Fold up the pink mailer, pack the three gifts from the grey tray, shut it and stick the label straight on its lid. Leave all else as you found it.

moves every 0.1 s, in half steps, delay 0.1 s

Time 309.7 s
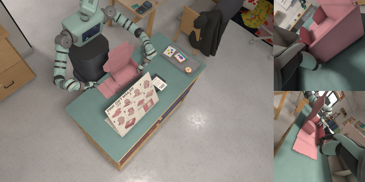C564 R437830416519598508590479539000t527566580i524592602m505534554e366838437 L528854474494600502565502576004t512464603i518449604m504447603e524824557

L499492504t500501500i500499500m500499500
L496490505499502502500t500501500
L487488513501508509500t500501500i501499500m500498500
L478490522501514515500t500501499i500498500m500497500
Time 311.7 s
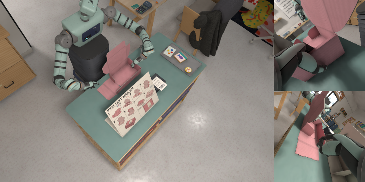C564 R437830417519598508590479539000t527566580i524592602m505534554e366838437 L514851486474596507567513573019t513477604i518445605m504445605e526828567

L497508501499500502500t500496500i500504500m500504500
L497506501497500503500t500496500i500504500m500504500
L499506502t500496500i500504500m500504500
L499510502t500495500i500505500m500504500
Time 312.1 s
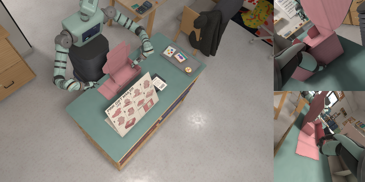C564 R437830416519598508590479539000t527566580i524592602m505534554e366838437 L513853486472596505566515573009t513472605i518450605m504450605e525830568

L499514502t500495499i500503499m500501500
L499518502t501483493i499510496m500504498
Lt503472486i499516492m500507496
Lt504470484i499518491m500508496
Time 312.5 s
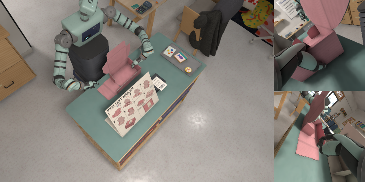C564 R436830417519598508590479539000t527566580i524592602m505534554e366838437 L513854486472596504566516573005t513471605i517453605m504453605e525831568

Li499517491m500507496
Lt503471485
R504496499
R524498491500498500500
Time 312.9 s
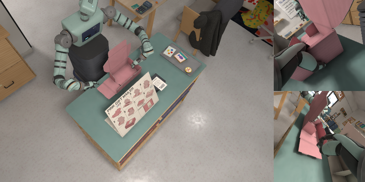C564 R437830417519598508590479539000t527566580i524592602m505534554e366838437 L513854486472596504566516573003t514469604i519454604m503453603e525831568

R548502482501496498500
R578504469501492498500e584488488
R602506458501490498500e613478489
R614508456501490496500e622466494
